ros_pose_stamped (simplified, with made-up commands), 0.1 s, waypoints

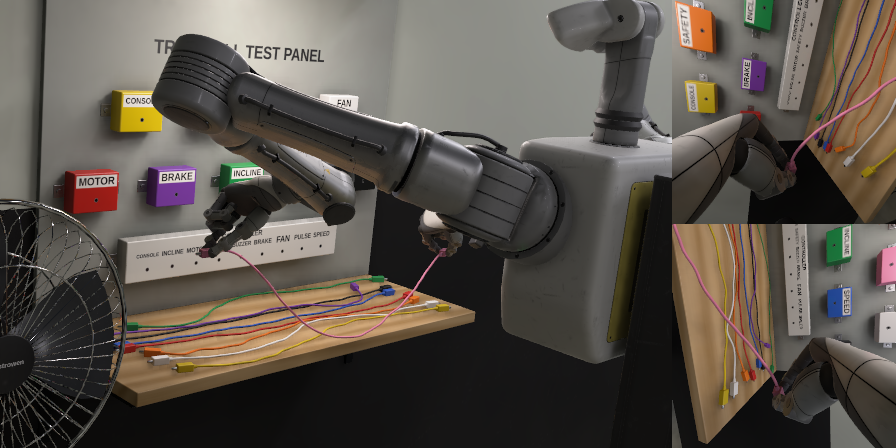R 581 -309 142, 30 -65 -70, 91 41 1, 0, tips 17 40 134, 17 63 135, 7 49 68, -12 46 60. L 571 294 206, 11 68 -72, -99 12 -3, 0, tips 17 -39 134, 18 -62 136, 7 -48 67, -11 -47 60. Base. Camera -645 1217 588, 70 -69 -21, -68 -72 10
right_pose: {position: {x: 0.5813, y: -0.3089, z: 0.1420}, orientation: {x: 0.502, y: 0.775, z: -0.206, w: 0.324}}
right_gripper: {position: 0.0000}
right_thumb: {thumb_x: 0.0168, thumb_y: 0.0398, thumb_z: 0.1337}
right_index: {index_x: 0.0171, index_y: 0.0626, index_z: 0.1352}
right_middle: {middle_x: 0.0070, middle_y: 0.0486, middle_z: 0.0676}
right_ring: {ring_x: -0.0116, ring_y: 0.0463, ring_z: 0.0599}
left_pose: {position: {x: 0.5714, y: 0.2939, z: 0.2059}, orientation: {x: -0.620, y: 0.690, z: 0.235, w: 0.289}}
left_gripper: {position: 0.0000}
left_thumb: {thumb_x: 0.0166, thumb_y: -0.0389, thumb_z: 0.1340}
left_index: {index_x: 0.0181, index_y: -0.0615, index_z: 0.1357}
left_middle: {middle_x: 0.0068, middle_y: -0.0484, middle_z: 0.0675}
left_ring: {ring_x: -0.0107, ring_y: -0.0467, ring_z: 0.0603}
base: {forward: 0.0000, left: 0.0000, turn_left: 0.000}

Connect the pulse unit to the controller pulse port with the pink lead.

right_pose: {position: {x: 0.6270, y: -0.2837, z: 0.1498}, orientation: {x: 0.382, y: 0.841, z: -0.154, w: 0.351}}
right_gripper: {position: 0.0005}
right_thumb: {thumb_x: 0.0194, thumb_y: 0.0670, thumb_z: 0.1216}
right_index: {index_x: 0.0220, index_y: 0.0354, index_z: 0.1226}
right_middle: {middle_x: 0.0070, middle_y: 0.0485, middle_z: 0.0675}
left_pose: {position: {x: 0.6344, y: 0.2311, z: 0.2640}, orientation: {x: -0.503, y: 0.786, z: 0.139, w: 0.330}}
left_thumb: {thumb_x: 0.0206, thumb_y: -0.0675, thumb_z: 0.1212}
left_index: {index_x: 0.0225, index_y: -0.0328, index_z: 0.1209}
left_middle: {middle_x: 0.0068, middle_y: -0.0483, middle_z: 0.0683}
left_ring: {ring_x: -0.0106, ring_y: -0.0468, ring_z: 0.0603}
base: {forward: 0.0000, left: -0.0001, turn_left: 0.000}
